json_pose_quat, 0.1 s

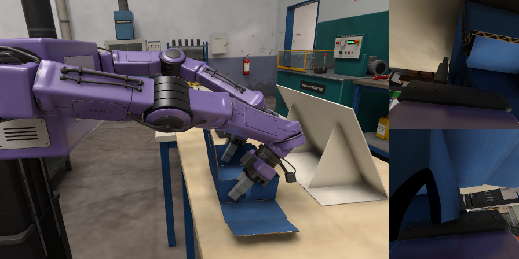R 506 -94 33, -66 -2 -75, 4 -100 -1, 6. L 525 131 41, -47 0 -88, 0 -100 0, 29. Base. Camera 372 -675 413, 6 95 -31, 100 -7 -4
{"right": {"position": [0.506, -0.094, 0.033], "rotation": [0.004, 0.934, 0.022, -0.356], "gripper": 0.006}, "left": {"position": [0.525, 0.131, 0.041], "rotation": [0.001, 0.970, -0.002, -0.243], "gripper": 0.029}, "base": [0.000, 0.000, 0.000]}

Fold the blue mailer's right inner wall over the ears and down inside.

{"right": {"position": [0.505, -0.096, 0.031], "rotation": [0.010, 0.932, 0.025, -0.361], "gripper": 0.004}, "left": {"position": [0.526, 0.133, 0.041], "gripper": 0.027}}
